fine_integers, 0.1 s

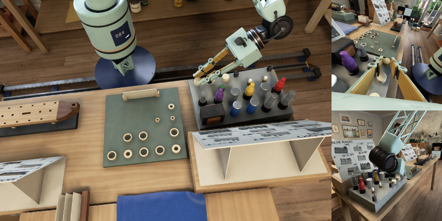R 757 1 99, -35 -77 -53, -91 41 0, 30. Base. Camera 1109 -458 880, -39 27 -88, 68 73 -8
75698,75,9876,11980,-18544,6597,3043,0,0,0

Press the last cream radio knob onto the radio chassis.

75711,76,9526,11994,-18555,6591,0,4,-6,-1
